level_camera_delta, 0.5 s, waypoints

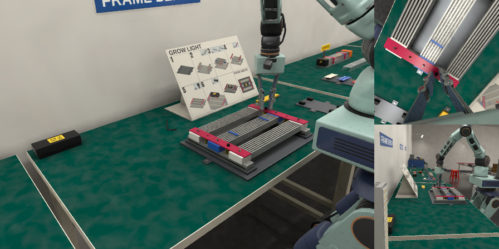R 274 422 1038, -1 100 -2, -100 -1 4, 18. Base. Camera 1302, -2 43 90, 100 5 0

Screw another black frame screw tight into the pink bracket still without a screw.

R500500499501364502500 B499500500
